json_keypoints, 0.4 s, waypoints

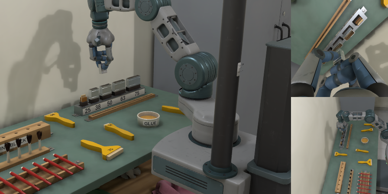R 681 -119 184, 8 -13 -99, 99 -8 9, 13, tips 0 -17 157, -15 0 128, 0 15 160, 23 0 97. Base. Camera -534 1012 615, 62 -72 -33, -75 -66 2
{"arm": {"points": [670.5, -103.6, 302.8, 664.2, -117.7, 182.6, 696.9, -120.2, 185.7], "thumb": [0.0, -16.6, 157.2], "index": [-15.1, 0.0, 128.3], "middle": [0.0, 15.3, 159.9], "ring": [22.9, 0.0, 96.7]}, "base": [0.0, 0.0, 0.000]}

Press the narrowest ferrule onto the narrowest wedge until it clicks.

{"arm": {"points": [674.3, -17.0, 264.2, 671.9, -30.2, 144.5, 692.3, -30.1, 145.8], "thumb": [0.0, -7.0, 152.9], "index": [-18.4, 0.0, 125.0], "middle": [0.0, -0.6, 152.4], "ring": [23.6, 0.0, 98.5]}, "base": [0.0, 0.0, 0.001]}
